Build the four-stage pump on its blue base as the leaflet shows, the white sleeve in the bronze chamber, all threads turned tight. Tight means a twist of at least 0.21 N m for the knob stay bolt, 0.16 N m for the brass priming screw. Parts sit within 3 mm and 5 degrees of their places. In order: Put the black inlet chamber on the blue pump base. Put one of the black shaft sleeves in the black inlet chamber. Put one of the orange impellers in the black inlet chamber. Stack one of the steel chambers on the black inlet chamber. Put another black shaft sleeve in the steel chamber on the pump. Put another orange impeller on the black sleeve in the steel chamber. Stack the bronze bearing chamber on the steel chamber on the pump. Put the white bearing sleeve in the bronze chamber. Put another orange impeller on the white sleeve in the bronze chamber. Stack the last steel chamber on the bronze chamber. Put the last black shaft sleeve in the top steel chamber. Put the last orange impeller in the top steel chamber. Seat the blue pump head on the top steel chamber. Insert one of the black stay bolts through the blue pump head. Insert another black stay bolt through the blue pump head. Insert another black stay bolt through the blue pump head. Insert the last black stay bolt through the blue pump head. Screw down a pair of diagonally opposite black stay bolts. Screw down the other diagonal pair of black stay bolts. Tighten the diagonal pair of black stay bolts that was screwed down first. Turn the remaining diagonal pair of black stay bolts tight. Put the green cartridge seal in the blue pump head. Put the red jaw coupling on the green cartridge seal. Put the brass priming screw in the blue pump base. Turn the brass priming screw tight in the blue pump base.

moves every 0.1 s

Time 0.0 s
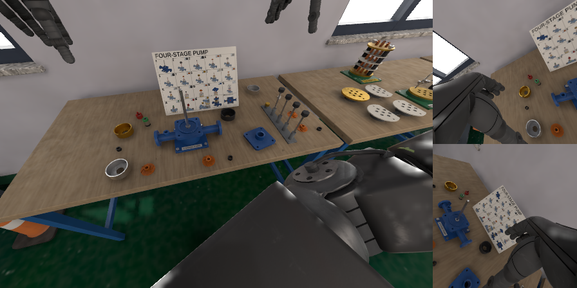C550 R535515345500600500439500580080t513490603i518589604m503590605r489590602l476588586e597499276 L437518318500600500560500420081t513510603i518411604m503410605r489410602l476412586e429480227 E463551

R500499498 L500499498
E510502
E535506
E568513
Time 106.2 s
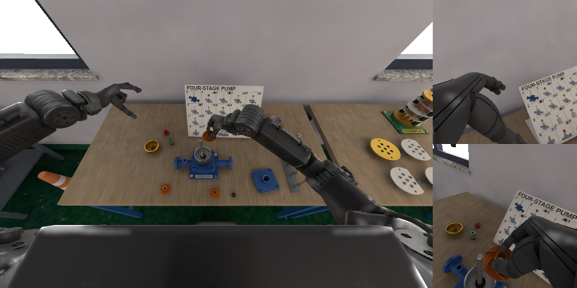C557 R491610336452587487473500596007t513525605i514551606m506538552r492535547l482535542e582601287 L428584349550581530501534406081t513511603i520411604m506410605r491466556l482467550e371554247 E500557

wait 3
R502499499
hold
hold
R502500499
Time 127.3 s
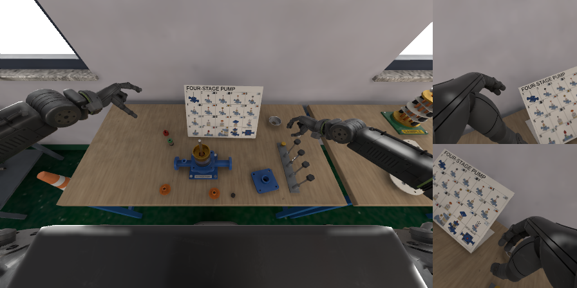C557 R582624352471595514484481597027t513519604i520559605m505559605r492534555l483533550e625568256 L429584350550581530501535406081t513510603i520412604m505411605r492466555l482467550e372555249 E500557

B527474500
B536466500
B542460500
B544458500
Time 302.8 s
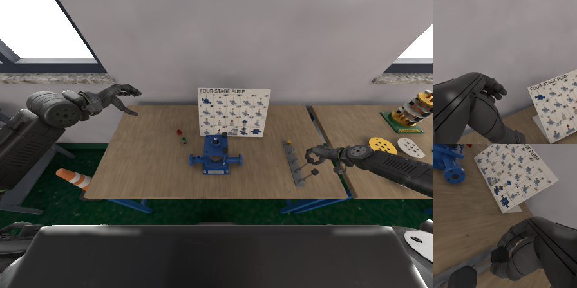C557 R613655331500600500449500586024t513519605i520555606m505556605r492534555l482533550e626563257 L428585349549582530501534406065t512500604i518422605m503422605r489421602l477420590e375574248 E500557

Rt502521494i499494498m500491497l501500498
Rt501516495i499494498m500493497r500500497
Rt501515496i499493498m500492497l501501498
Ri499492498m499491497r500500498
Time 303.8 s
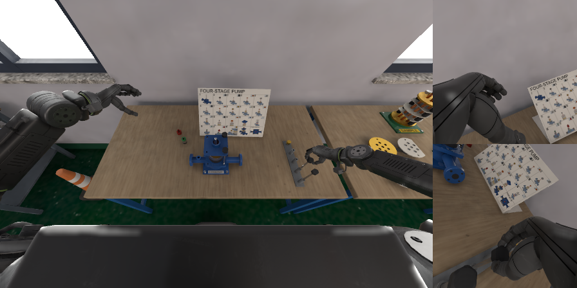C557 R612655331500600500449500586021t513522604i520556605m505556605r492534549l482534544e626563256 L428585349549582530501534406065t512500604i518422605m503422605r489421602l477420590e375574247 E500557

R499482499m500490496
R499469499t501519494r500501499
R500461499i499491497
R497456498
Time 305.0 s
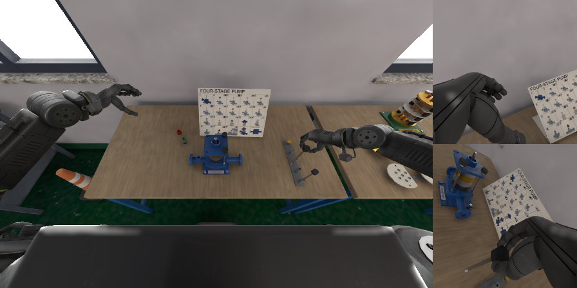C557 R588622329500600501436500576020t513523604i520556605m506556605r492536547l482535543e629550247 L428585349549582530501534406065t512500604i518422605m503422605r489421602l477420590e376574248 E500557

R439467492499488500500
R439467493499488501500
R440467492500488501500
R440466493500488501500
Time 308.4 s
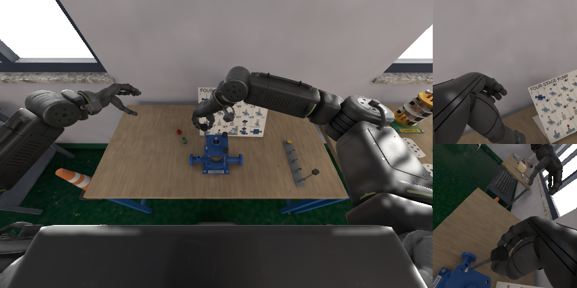C557 R487600336500600500401500516020t514523604i520556605m505556605r492536547l482535543e581562309 L428584349549581530501534406065t512500604i518422605m503422605r489421602l477420590e376574247 E500557

R502503493501500500500
R503507489
R503510489
R502510493501500500500
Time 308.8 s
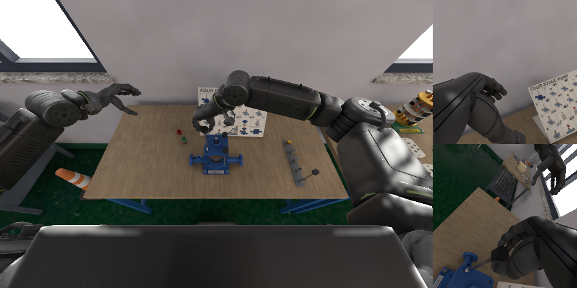C557 R488602334500600501401500516020t513523604i520556605m505556605r492536547l482535543e582563309 L428584349550581530501534406065t512500604i518422605m503422605r489421602l477420590e376574247 E500557

R501510496
R501509498
hold
hold
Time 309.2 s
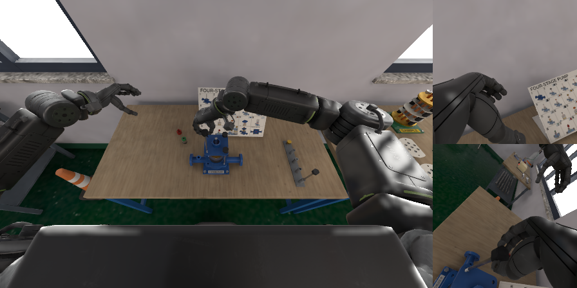C557 R488605334500600501401500516020t513523604i520556605m505556605r492536547l482535543e582565308 L428584349549581530501534406065t512500604i518422605m503422605r489421602l477420590e376574247 E500557

hold
hold
R501511498
R501523498
R501534499
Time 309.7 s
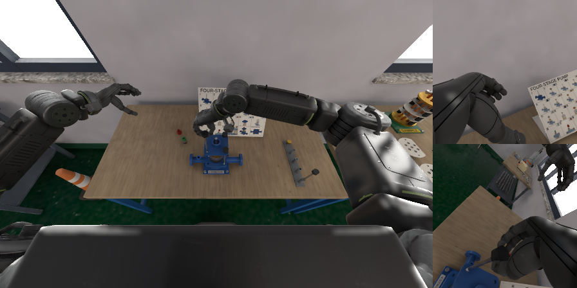C557 R488609334500600501401500516020t513523604i520556605m505556605r492536547l482535543e582567308 L428584349549581530501534406065t512500604i518422605m503422605r489421602l477420590e376574247 E500557

R501539499
R501542498e497518495
R501542498
R501539498
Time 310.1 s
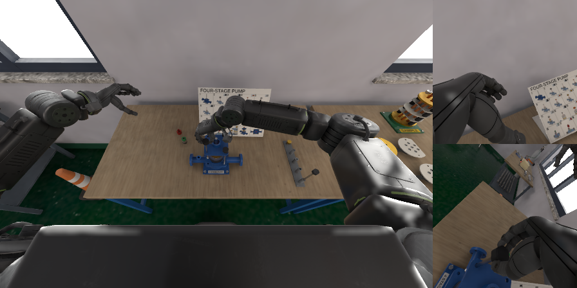C557 R488622334500600501401500516020t513523604i520556605m505556605r492536547l482535543e581573306 L428584349549582530501534406065t512500604i518422605m503422605r489421602l477420590e376574247 E500557

R501533498
R501521498
hold
R501502499
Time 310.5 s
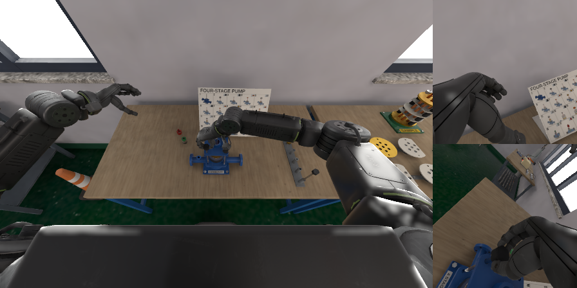C557 R488631333500600501401500516020t513523604i520556605m505556605r492536547l482535543e580577305 L428584349549582530501534406065t512500604i518422605m503422605r489421602l477420590e376574247 E500557

hold
hold
R502504499
R502509499500500501500
R502512499
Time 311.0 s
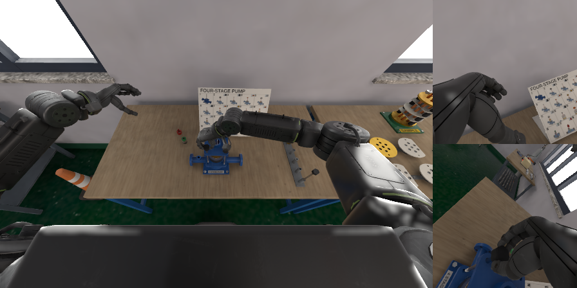C557 R488633334500600501401500516020t513523604i520556605m505556605r492536547l482535543e580578304 L428584349549581530501534406065t512500604i518422605m503422605r489421602l477420590e376574247 E500557

R501511499
R501509499
R501507498
R501506498
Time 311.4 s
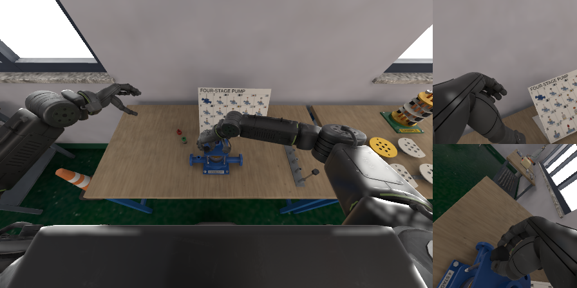C557 R488636334499600501401499516020t513523604i520556605m505556605r492536547l482535543e579580304 L428584349549581530501534406065t512500604i518422605m503422605r489421602l477420590e376574247 E500557

R501505498
R501504499
hold
hold
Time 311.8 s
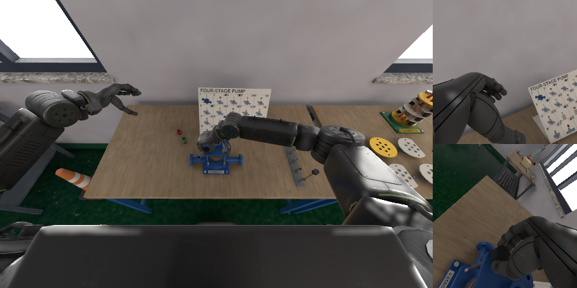C557 R488637334499600501401499516020t513523604i520556605m505556605r492536547l482535543e579581303 L429584349549581530501534406065t512500604i518422605m503422605r489421602l477420590e376574247 E500557

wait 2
Rt500510497i499494498m500495498
Rt500501500i500500501m500499500
Rt500499500i500501500m500501500
Rt500499500i500502500m500502500
Rt500498500i500502499m500502500
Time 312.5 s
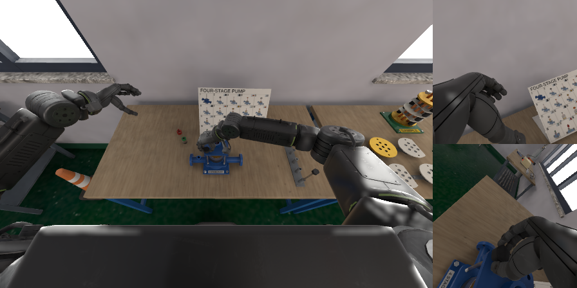C557 R488638334499600501401499516024t513521605i520558606m505558606r492536547l482535543e579581303 L429584349550581530501534406065t512500604i518422605m503422605r489421602l477420590e376574247 E500557

Rt500497500i500503500m500503500
Rt500495500i500505500m500505500r500500502l500500502
Rm500504500r500499503l500499503
Ri500502500r500498506l500499505
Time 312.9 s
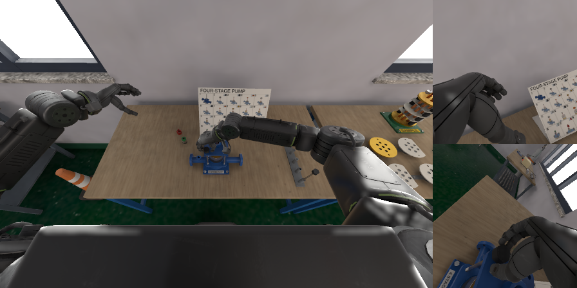C557 R488638334499600501401499516033t513517604i520562605m505562606r492536549l482534544e579581303 L428584349549581530501534406065t512500604i518422605m503422605r489421602l477420590e376574247 E500557

hold
R501493499m501500500r500500503
R501483499r500500502l500500501
R501472499r500500502l500500501
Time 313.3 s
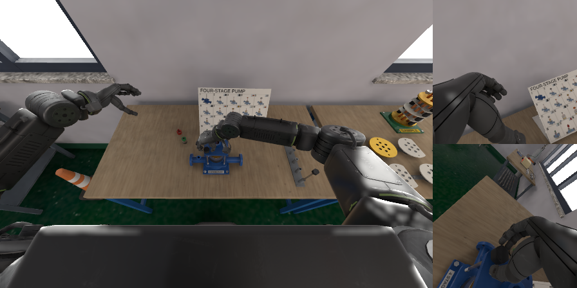C557 R488636334499600501401499516034t513516604i520563605m505563606r492534553l482534548e580580303 L428584349549581530501534406065t512500604i518422605m503422605r489421602l477420590e376574247 E500557

R501463498
R508460497500501500500t500498500i500502500m500502500l501499502e511479504
R520460495500504500500r500500501
R537470493500507500500
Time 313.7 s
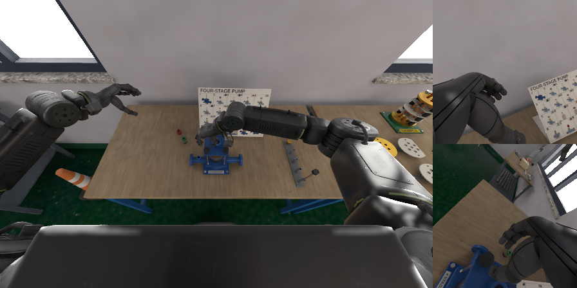C557 R490624333499600502402499518037t513515604i520564605m506564606r492534555l482533550e584574305 L429584349550581530501534406065t512500604i518422605m503422605r489421602l477420590e376574247 E500557

R553486490499510500500
R564500489499512500500
R569509487499514500500
R570512487500514500500
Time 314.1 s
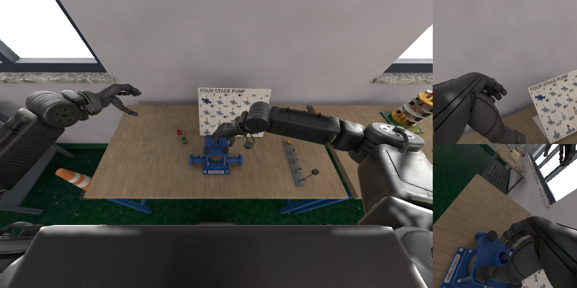C557 R508621330499600501405499530038t513514604i520565605m506565606r492534556l482533550e600571295 L428584349550581530501534406065t512500604i518422605m503422605r489421602l477420590e376574247 E500557

R569512487500514500500
R569512487499514500500
R569512488499513499500e539482452
R569512488499513499500
